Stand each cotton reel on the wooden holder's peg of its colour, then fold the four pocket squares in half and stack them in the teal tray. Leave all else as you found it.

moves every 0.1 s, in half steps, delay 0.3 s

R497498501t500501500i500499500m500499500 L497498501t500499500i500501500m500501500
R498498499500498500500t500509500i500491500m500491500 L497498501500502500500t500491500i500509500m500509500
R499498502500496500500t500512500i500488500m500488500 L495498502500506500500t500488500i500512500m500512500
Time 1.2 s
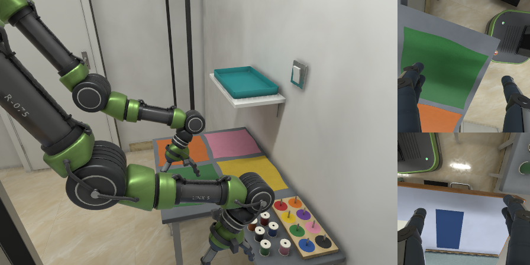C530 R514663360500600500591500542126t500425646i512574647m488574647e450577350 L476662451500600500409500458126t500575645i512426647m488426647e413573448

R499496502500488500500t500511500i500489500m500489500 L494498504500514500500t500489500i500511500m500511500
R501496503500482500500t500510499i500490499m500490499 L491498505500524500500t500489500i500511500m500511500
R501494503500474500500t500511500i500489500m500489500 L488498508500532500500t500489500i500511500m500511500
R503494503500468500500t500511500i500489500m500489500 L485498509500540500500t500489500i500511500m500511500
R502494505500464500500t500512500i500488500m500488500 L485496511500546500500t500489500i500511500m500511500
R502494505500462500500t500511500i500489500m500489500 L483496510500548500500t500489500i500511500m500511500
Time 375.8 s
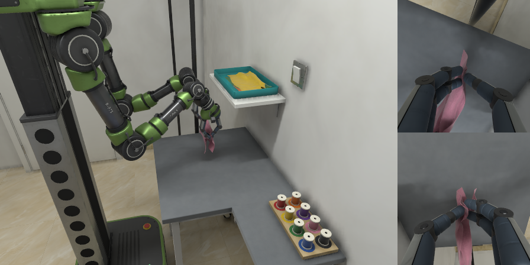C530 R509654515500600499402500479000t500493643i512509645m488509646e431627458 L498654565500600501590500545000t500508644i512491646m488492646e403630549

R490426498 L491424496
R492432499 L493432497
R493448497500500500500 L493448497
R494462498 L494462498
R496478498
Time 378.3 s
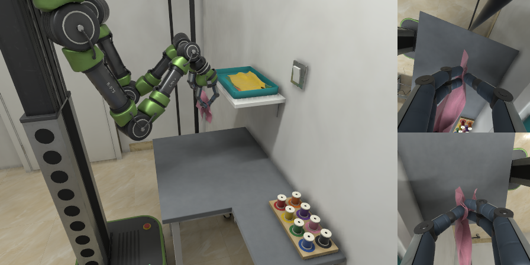C530 R505613515500600500402500479000t500493643i512509645m488509646e437609464 L495613564500600501589500545000t500508644i512491646m488492646e413612550

R496442498e500442500 L498442499e502442501
R496442498e500442500 L498442499e502442501
R499440497e502442501 L498440499e502442501
R499444497e500442500 L498444499e500442500
R499442497e500442500 L499442497e502442501
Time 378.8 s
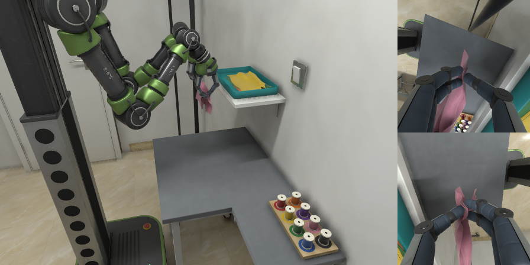C530 R505602515500600499402500479000t500493643i512509645m488509646e437598464 L495602564500600501589500545000t500508644i512491646m488492646e413601550

R498442499e500442500 L499442497e502442501
R498442499e500442500 L499442497e500442500
R498448499e497442497 L496448498e496442500
R498460499e495452496 L496460498e494450500
hold
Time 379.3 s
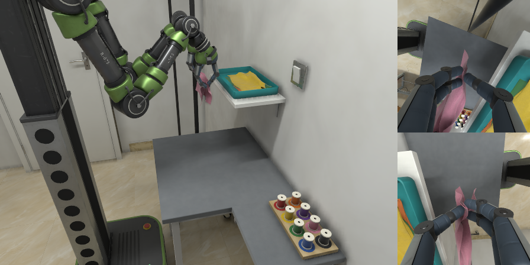C530 R505591515500600499402500479000t500493643i512509645m488509646e437587464 L495591564500600501589500545000t500508644i512491646m488492646e413590550

hold
hold
hold
hold
hold
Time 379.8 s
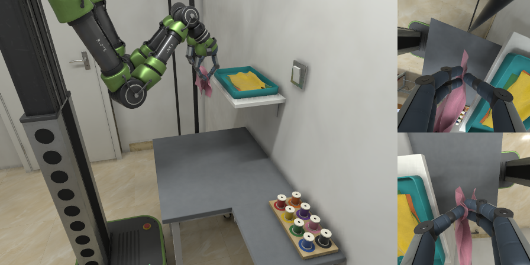C530 R505584515500600499402500479000t500493643i512509645m488509646e436578463 L495584564500600501589500545000t500508644i512491646m488492646e411581550

hold
hold
hold
hold
hold
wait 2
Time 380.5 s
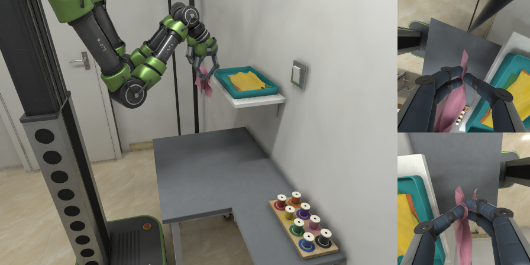C530 R505584515500600500402500479000t500493643i512509645m488509646e437578463 L495584564500600501589500545000t500508644i512491646m488492646e411581550

R501496498 L503496499
R506494500 L508492501
R518490503 L518486503
R528486505 L528482505
R539482506 L538478507
R547480507 L546474509498502499500
R551480508503502499500 L550472510
R553482509 L552472511
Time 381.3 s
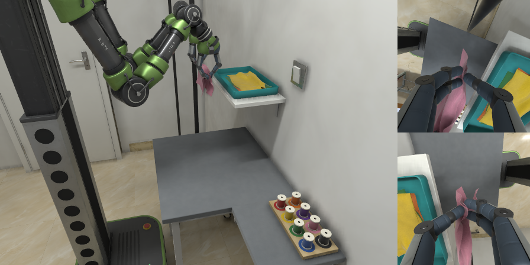C530 R508582516500600500402500479000t500493643i512509645m488509646e438577465 L498582565500600501589500545000t500508644i512491646m488492646e414581550

R550486510 L550478510
R546492509501500498500 L548486509501500498500
R543498507 L544496508502500496500
R541504506 L542502509
R540508508502500496500 L542506509
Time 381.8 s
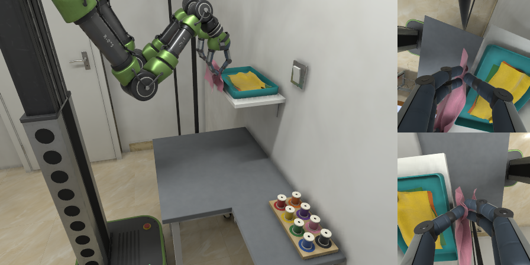C530 R519579518500600500402500479000t500493643i512509645m488509646e446574468 L508578567500600500590500545000t500508644i512491646m488492646e425577552

R540510508 L542508509500500496500
R538512507502500494500 L542512509500502496500
R536514507 L540514508
R536516507 L538516507502502496500
R534516506500500496500 L538516507502502494500
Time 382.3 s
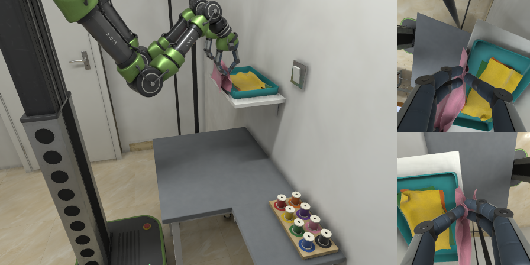C530 R527581519501600501402501479000t500493643i512509645m488509646e450571470 L517579569501600500590499545000t500508644i512491646m488492646e431574553

R536514507500500494500 L538516507
R534516506 L538516507502502494500
R534518506502500494500 L538518507
R533518505 L536520507500502494500
R531518504502500494500 L534520506
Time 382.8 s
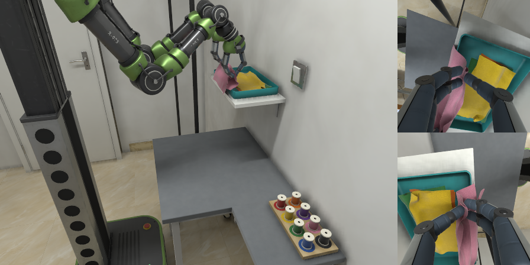C530 R535584521504600501402504479000t500493643i512509645m488509646e453569471 L525582571504600501590496543000t500508644i512491646m488491646e434573554

R531518504502500494500 L534520506500502494500
R530518506500500494500 L533520505502502494500
R528518505500500494500 L533522505502502494500
R528518505500500494500 L533522505502502494500
R528518505502500494500 L532522507500502494500
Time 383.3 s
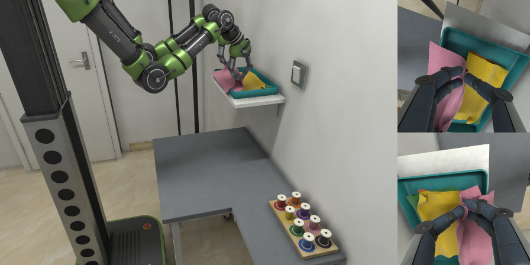C530 R541587522507600502402507479000t500493643i512509645m488509646e455568471 L532586572507600501590494542000t500508644i512491646m488491646e436571554

R529518503502500494500 L530520506500502494500
R529516503502500494500 L528520505500502494500
R526516505500500494500 L528518505502502494500
R526514505500500494500 L528518505502502494500
R526514505500500494500 L528516505502502494500
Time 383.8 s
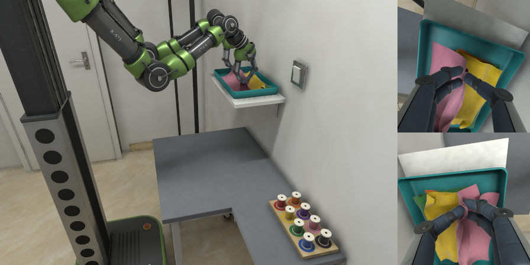C530 R548592524510599503403511479000t500493643i512509645m488509646e457567472 L540591574510599502591490541000t500508644i512491646m488491646e438570555

R526512505502500494500 L526514505502502494500
R526510505502500494500 L526514505500500494500
R524508504502500494500 L524512504500500494500
R524506504502500494500 L524508504501500492500
R524506504500500494500 L524506504
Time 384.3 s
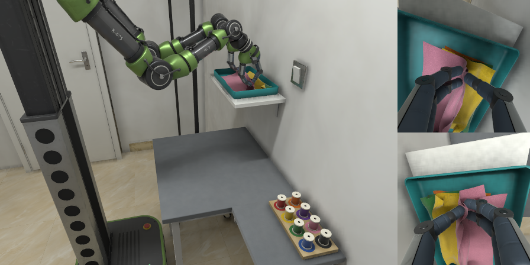C530 R553595525514599503403514479000t500493643i512509645m488509646e459565472 L545594575514599503591486539000t500508644i512491646m488491646e440569555

R524504504500500494500 L524504504502500494500
R523502503500500494500 L523502503502500494500
R520500504502500494500 L520502504502500494500
R516500503502500494500 L516500503500500494500
R513498501 L513498501
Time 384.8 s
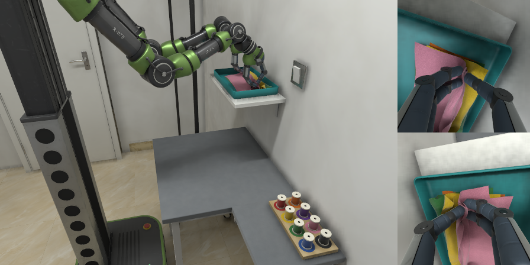C530 R559596526518598504404518479000t500493643i512509645m488509646e461564473 L551596576517598503590483539000t500508644i512491646m488491646e442567556

L508498501
R504498500 L504498500501500498500
hold
hold
hold
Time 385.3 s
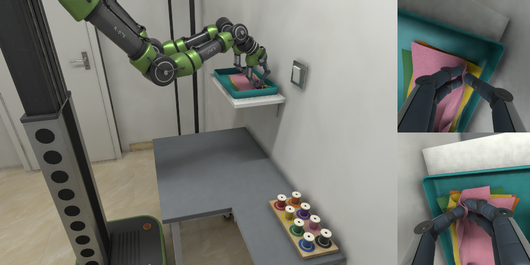C530 R562597527520598505404521480000t500493643i512509645m488509646e463563474 L554597577520598504590480539000t500508644i512491646m488491646e443566556

hold
R494496498 L494496498
R493492497499500502500 L493492497499500502500
R491486496498500504500 L488484497498500504500
R488478497498500506500 L486476496498498506500
R484472496500500506500 L483470495499498508500
R481468494499500508500 L481464494499498508500
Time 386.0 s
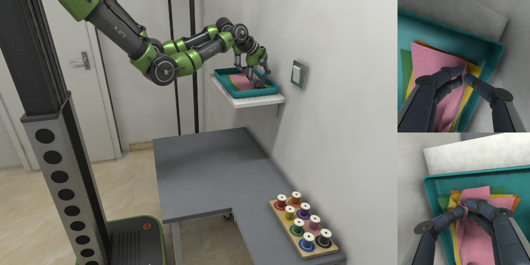C530 R562596527520598505404521480000t500493643i512509645m488509646e463562474 L554596577521598504590479539000t500508644i512491646m488491646e443566556

R479466493499500508500 L476462494499498508500
R476462494499500508500 L473460493499498508500
R471462492499500508500 L468456493499498508500
R466458492499500508500 L464454492499498508500
R464458492497500507500 L463452491499498508500
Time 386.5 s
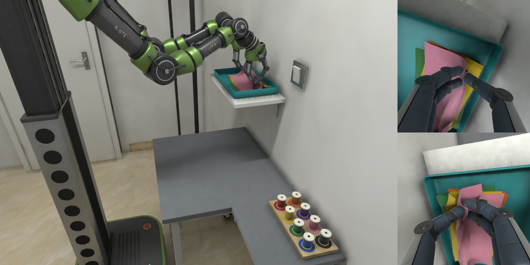C530 R560592526516599504404517480000t500493643i512509645m488509646e463562474 L552592576517599503590484540000t500508644i512491646m488491646e444565556

R464458492498500506500 L463454491
R463458491498500506500 L461454490498498506500
R463458491500500506500 L461456490498498506500
R461460490500500506500 L459456489497498507500
R461460490499500508500 L456458490499498508500
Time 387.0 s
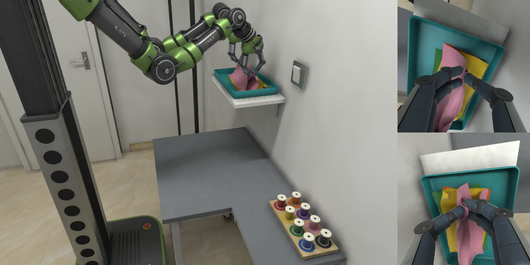C530 R554585525511599503403512479000t500493643i512509645m488509646e463562475 L546584575511599503590489542000t500508644i512491646m488491646e445565556

R456462490 L454460490499498508500
R454464490499500508500 L451462488
R451466488499500508500 L449466487499498508500
R451468488 L445468488
R449472487498500506500 L445472488499498508500
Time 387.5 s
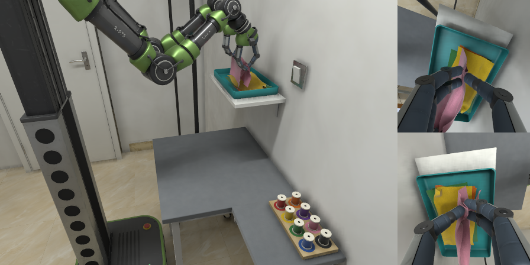C530 R547577524507600502402507479000t500493643i512509645m488509646e462562475 L537575573507600501590493543000t500508644i512491646m488491646e444565555

R447478486498500506500 L443478487
R445486488 L443484487498498506500
R443492487498500504500 L441492486
R443498487 L441496486498500504500
R443500487499500502500 L441500486
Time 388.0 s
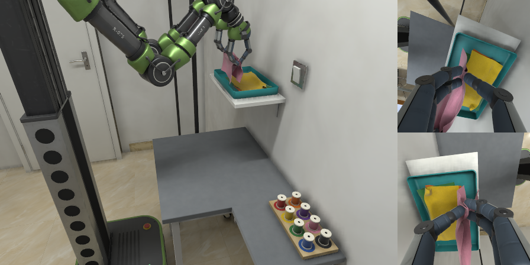C530 R537571521503600501402503479000t500493643i512509645m488509646e460564475 L527569571503600501590497544000t500508644i512491646m488491646e442567555

R445506488498500504500 L443504487
R448510489 L447510486
R459520489 L456520490
R469528491 L469528491
R479532493 L479532493499500502500
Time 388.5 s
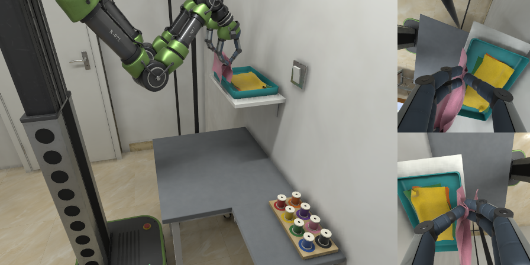C530 R528570519501600500402501479000t500493643i512509645m488509646e454568473 L517568569501600500590499544000t500508644i512491646m488491646e436571554

R484532496 L485532494
R490524498 L489526495
R493518497 L493518497
hold
R496504498
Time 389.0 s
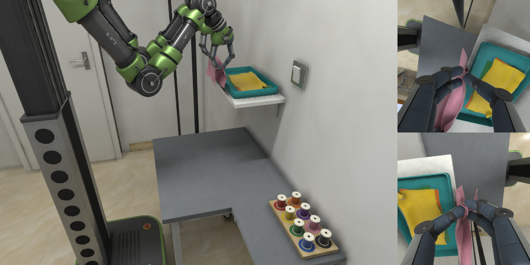C530 R521575518500600500402500479000t500493643i512509645m488509646e449571471 L510573567500600499590500544000t500508644i512491646m488491646e430575553

hold
hold
hold
hold
hold
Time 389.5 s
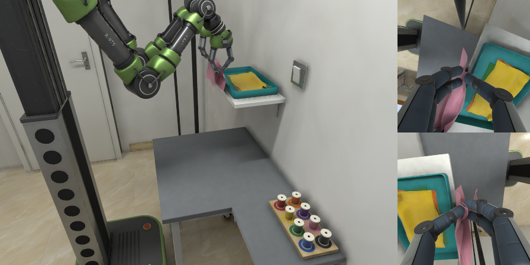C530 R520578518500600500402500479000t500493643i512509645m488509646e448572470 L509576567500600499590500544000t500508644i512491646m488491646e428575552

hold
R501500498 L500500500
R504502500 L504502502
R510506502501500498500 L512504503501500498500
R516508504 L520506504
R521512507 L528510505
R527514509501500498500 L534512508501500498500
R528516510502500496500 L536514508502500496500
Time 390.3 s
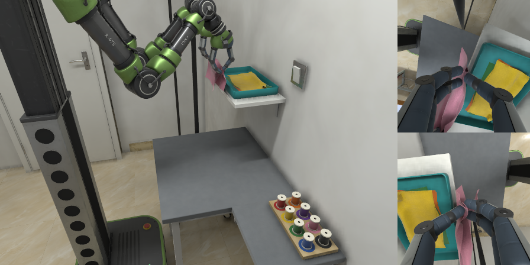C530 R521578518500600500402500479000t500493643i512509645m488509646e448572470 L510576567500600499590500544000t500508644i512491646m488491646e428575553

R529516508 L537514509
R529514508502500496500 L537512509502500496500
R530514506502500496500 L538512507502502496500
R532514507502500496500 L538514507502502496500
R533516505502500496500 L540516508
